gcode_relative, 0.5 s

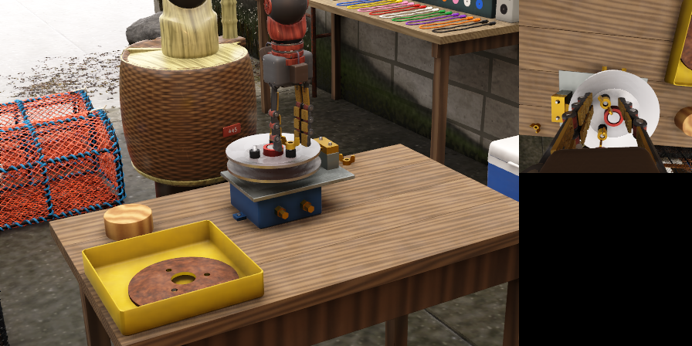R 685 -223 172, 0 0 -100, -12 -99 0, 50. Base. Camera 1846 -1271 727, -71 59 -37, 65 76 -4

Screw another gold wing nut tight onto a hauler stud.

G91 G1 X-0.4 Y0.0 Z0.0 A-0.2 B0.2 C60.1 S49.7
